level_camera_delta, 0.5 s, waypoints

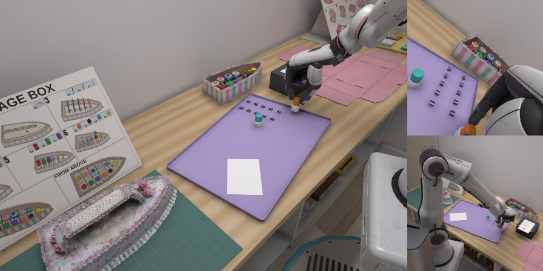R 283 500 788, -3 100 3, -70 -5 71, 6, tips 22 47 176, 22 85 178, 9 62 99, -14 57 88, -30 56 79. Base. Camera 570, -3 64 77, 100 5 0

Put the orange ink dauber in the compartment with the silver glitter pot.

R446461567499464500494t501509498i502493498m500500492r499502492l500502494 B501500500
